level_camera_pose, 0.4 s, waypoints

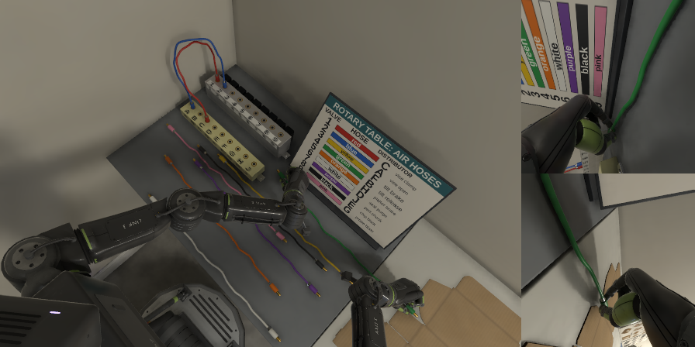R 438 1010 43, 48 69 -54, 75 0 66, 1, tips 16 35 124, 17 59 126, 6 45 63, -10 43 56, -22 42 51. L 97 1016 447, -47 68 56, -76 1 -65, 1, tips 14 -35 124, 16 -57 125, 7 -44 69, -9 -40 61, -21 -39 55. Base. Camera 1034, 1 91 42, 100 -1 0
R609753261548569446575500566001t500500500i500500500m500500500r500500500l500500500 L524754362453568556424501435001t500500500i500500500m500500500r500500500l500500500 B500500500

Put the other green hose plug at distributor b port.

R609753261549568446575500566000t501517494i502482492r500499500l501499501 L524753362453568556424501435000t503484494i503517493m500500495r500499496l500499497
